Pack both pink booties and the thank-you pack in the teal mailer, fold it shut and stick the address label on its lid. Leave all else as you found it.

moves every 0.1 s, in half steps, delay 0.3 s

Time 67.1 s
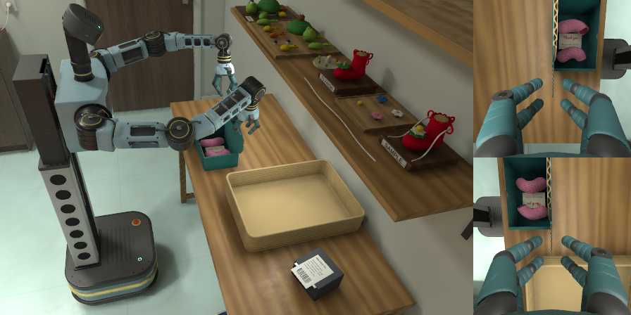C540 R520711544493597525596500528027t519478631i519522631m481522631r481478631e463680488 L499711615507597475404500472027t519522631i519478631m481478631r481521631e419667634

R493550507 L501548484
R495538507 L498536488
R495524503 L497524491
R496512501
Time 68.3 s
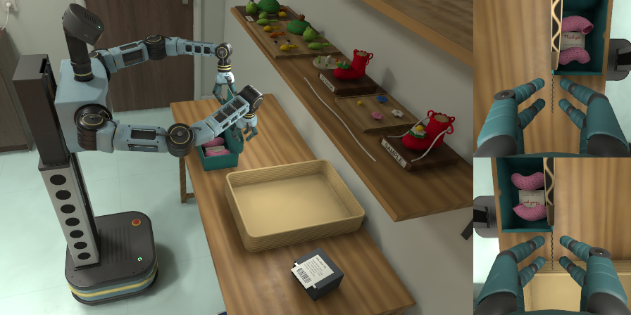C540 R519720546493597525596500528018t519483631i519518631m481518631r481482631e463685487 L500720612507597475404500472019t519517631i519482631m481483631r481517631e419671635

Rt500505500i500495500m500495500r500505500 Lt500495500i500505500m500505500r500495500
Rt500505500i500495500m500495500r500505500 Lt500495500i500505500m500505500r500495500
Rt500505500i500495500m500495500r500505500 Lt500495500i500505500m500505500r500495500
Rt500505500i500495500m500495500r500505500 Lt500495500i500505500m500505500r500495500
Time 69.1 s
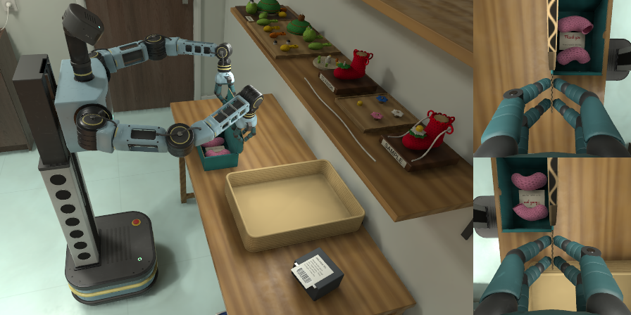C540 R519720546493597525596500528000t519493632i519509632m481509632r481492632e463685487 L500720612507597475404500472000t519508632i519491632m481491632r481508632e419671635

R482498497500542500500t500511495i500484492m500484492r500515493 L483498493500458500500m500517491r500485492
R480498497500548500500i500485492r500514493 L481498491500452500500
R480498499500550500500 L481498491500450500500m500516492
R480498499500550500500 L483498489500450500500i500514493
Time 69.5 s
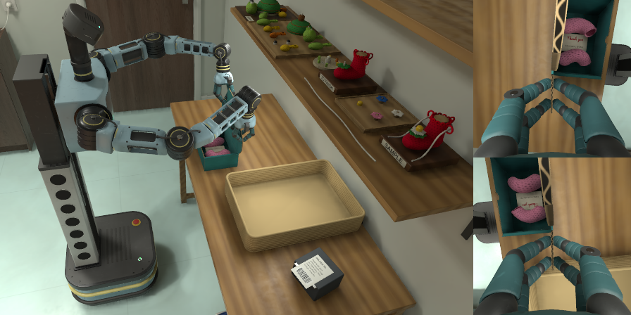C540 R518720546496597526599500514000t519493631i519507631m481508631r481494630e463687483 L499720612510597477409500459000t519507631i519493631m481492631r481506631e417670638

R482498501500550500500r500513494 L485498490500450500500
R481498503502550500500 L486498488500450500500
R481498503502550500500 L486498488500448500500
R481500505502552500500 L486498486500448500500
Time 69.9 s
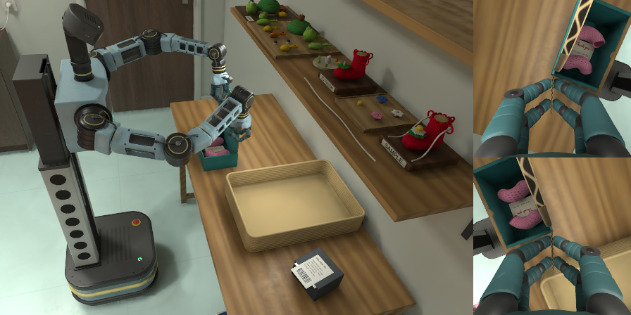C540 R515720546503597526599500488000t519493631i519507631m481508631r481494630e462689478 L496720610516597480423500437000t519507631i519493630m481492631r481506631e413668642

R481498505500552500500 L486500486498448500500
R483498507500552500500e498514502 L488498484498448500500
R483498507500550500500 L490498484500450500500
R480500509502550498500 L488500484500450498500e499482496
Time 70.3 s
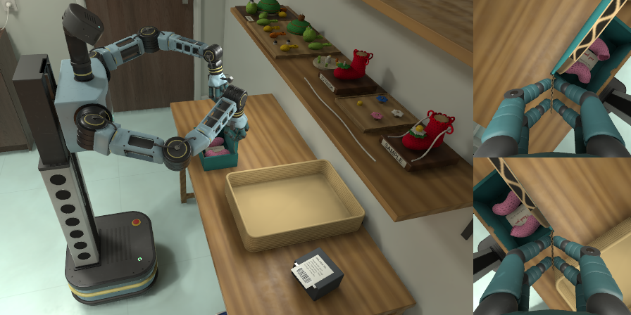C540 R513720546510596524592500462000t519493631i519507631m481508631r481494630e462691475 L495720609521597486443500418000t518507631i519493630m481492631r481506630e411666644

R480500509502550498500 L489500482501450496500
R478500509503550494500 L485500479501450492500
R474502508505550493500 L483502479502450490500
R472504508506550489500 L481504479500450486500
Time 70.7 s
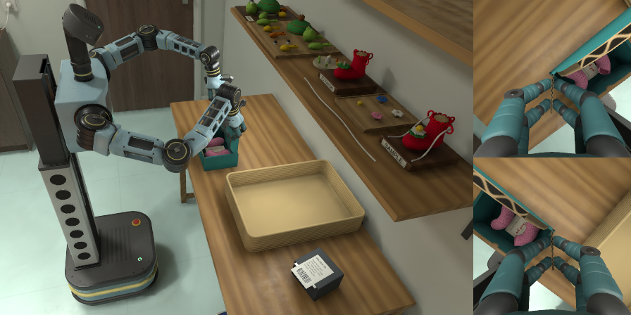C540 R511720547517596521579500439000t519493631i519507631m481508631r481494630e462693475 L494720607525597492466501406000t519507631i519493630m481492631r481506631e410664644

R470506508508548485500 L479506478501452484500
R469506505511546483500 L477506478499454480500
R467508505511546481500 L475508478499454478500
R467510505513544480500 L475510478500456476500
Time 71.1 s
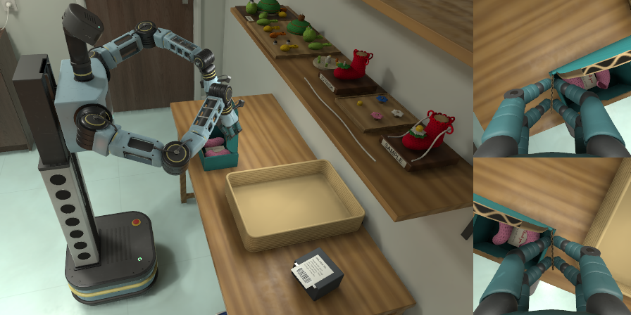C540 R507721549527595517560498420000t519493631i519507631m481508631r481494630e461695474 L491721604532595500492503400000t519507631i519493630m481492631r481506631e409661644

R467512507516544478500 L473512478500456474500
R467516505516542476500 L473516478498458471500
R465518505518540475500 L473518478499460469500e501488494
R464522500519532471500 L471522481500468464500
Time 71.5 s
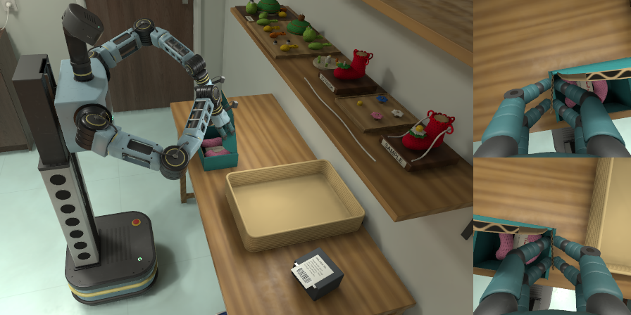C540 R503722549540590515539498408000t519493631i519507631m481508631r481494630e460698472 L488722601542590509516503401000t519507631i519493630m481492631r481506630e407659645

R462526496520524465500 L466526483502476460500
R460532494518514460500 L462532484507486457500
R461536492517508456500 L462538486509492455500m500517491r500487493
R461538492515502454500e478520460 L461540488511496453500
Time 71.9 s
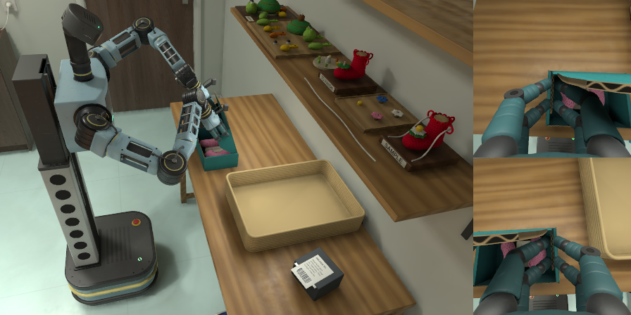C540 R498725550556581515522503402000t519493631i519507630m481508631r481494630e458702469 L484725598555581518534498406000t519507631i519493630m481492631r481506630e407657644

R460540496515500454500e505454466 L463542488511498453500
R464538496512498459500e532378489 L469540491511500457500
R470536495512498465500e547324524 L473536492508500463500t500492496i500510495m500513493r500489495
R483526489508500477500e537344534 L481526493506502475500t500498499i500505498m500505498r500496498
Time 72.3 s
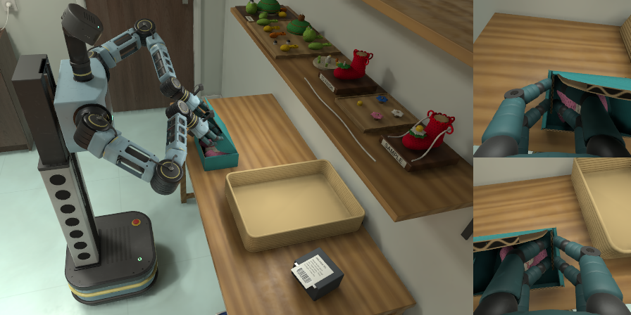C540 R493731549575564519519506402000t519493631i519507630m481508631r481494630e455705463 L479731596572565525536495407000t519507631i519494630m481493631r481506630e409661644

Re520400529 Lt500502501i500501500m500499500r500501500
R502504488 Lt500504501i500499500m500497500r500503500
R501500492 L498502498500500498500t500506500i500496500m500495500r500505500
Lt500513499i500487499m500488499r500512500
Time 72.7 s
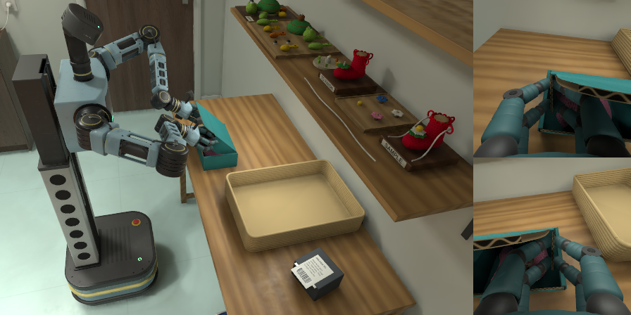C540 R489735549583550523522508403000t519494631i519508631m481508631r481494630e461683466 L476735595582551526535493407000t519508631i519492631m481492631r481507631e412666642

Lt500511500i500488500m500488499
Lt500507500i500491500m500489499
Lm500496500r500504500
Li500499500m500501500
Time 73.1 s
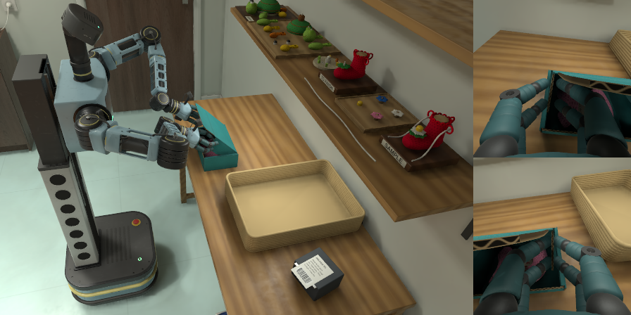C540 R489735548584550522521508403000t519494631i519508631m481508631r481494630e461681466 L476735595582550526535493406019t519519631i519483631m481482631r481516631e412666642

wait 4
R500500500
hold
hold
L483488495
L469478493500502502500
R500500500 L458472510500506510500
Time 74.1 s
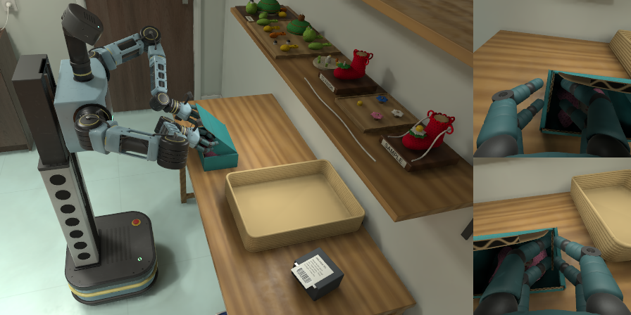C540 R489735548584550522521508403000t519494631i519508631m481508631r481494630e461681466 L476735595582550527535493407025t519520631i519479631m481479631r481520631e412666642

L458474534501512520500
L464480563501518531500
L469484582502522539500t500507500i500493500m500493500r500507500e375484586
L479484582506528537500t500519500i500482500m500482500r500519500e372500581
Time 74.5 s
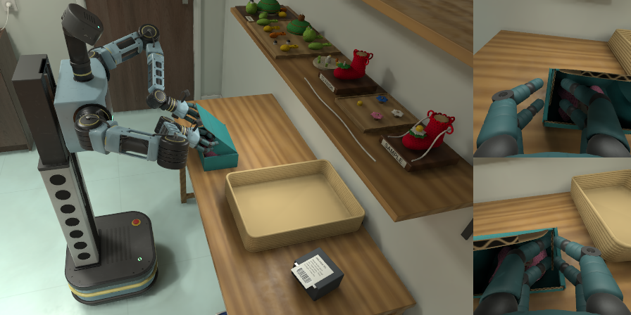C540 R490735548584550522521508403000t519494631i519508630m481508631r481494630e461681466 L471732596581554525533494406025t519520631i519479631m481479631r481520631e408663646

Rm500484492r500512494 L493482570511534532500t500529500i500471500m500471500r500530500e391514562
L510478550519538521500r500525500e422520542
L523474534524540512500m500484500e454518523
L533472523527542506500e473518514
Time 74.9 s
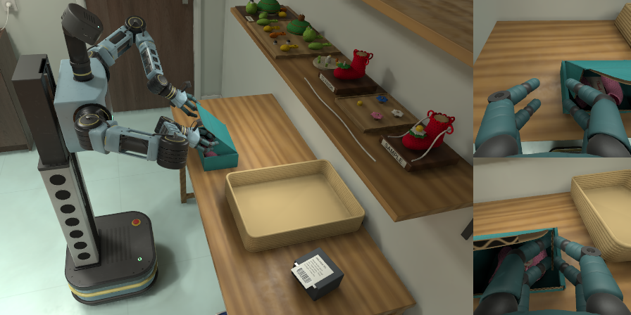C540 R490735548584550522521508403000t519494631i519508630m481508631r481494630e461681466 L467730608572568516520502402055t519537631i519466631m481466631r481534631e390662658

L536474518530544505500e485512508
L536474518530544503500
L536474516530544503500
L536472516530542503500
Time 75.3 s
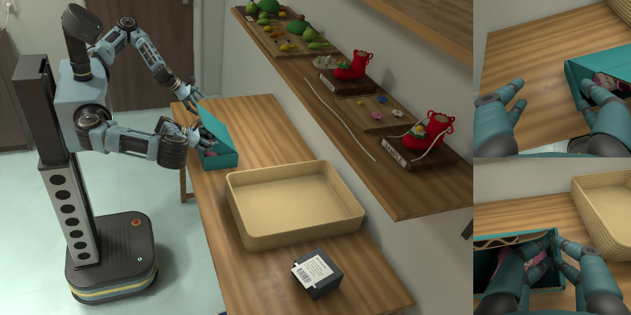C540 R490735548584550522521508403000t519494631i519508630m481508631r481494630e461681466 L471726613570571510498516401084t519550631i519450631m481450631r481550631e383665661

L536472516530542503500
L536472516530542503500e505494497
L536474514530544503500e509496495
L544478505530544503500
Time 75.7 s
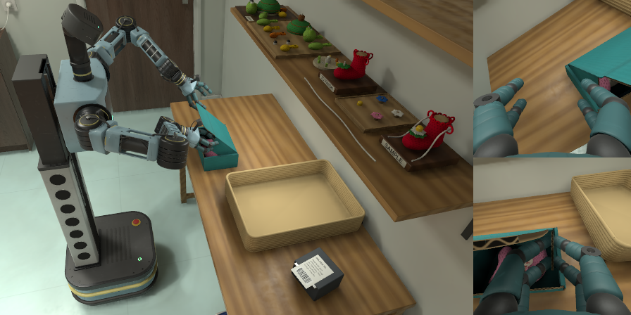C540 R490735548584550522521508403000t519494631i519508630m481508631r481494630e461681466 L477722615570571505475531408084t519550631i519450631m481450631r481550631e383663661

L552484492530544503500
L565492474532544503500
L578500456532542503500
L591510437530542503500
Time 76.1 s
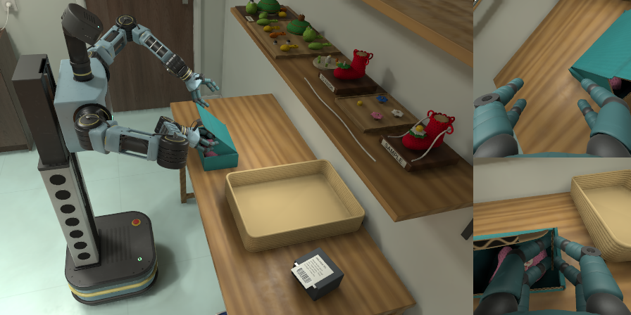C540 R490735548584550522521508403000t519494631i519508630m481508631r481494630e461681466 L484719616570572500455544423084t519550631i519450631m481450631r481550631e385662660

L601518423530542503500
L607522414530544503500
L610524408530544503500
L610526404530544503500
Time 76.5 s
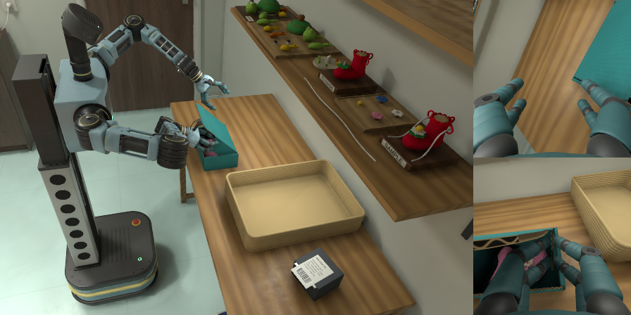C540 R490735548584550522521508403000t519494631i519508630m481508631r481494630e461681466 L497720609567574496438554443084t519550631i519450631m481450631r481550631e398659652

L606528405528542502500
L582542414524536502500
L550558427518528501500
L514568448e534532451
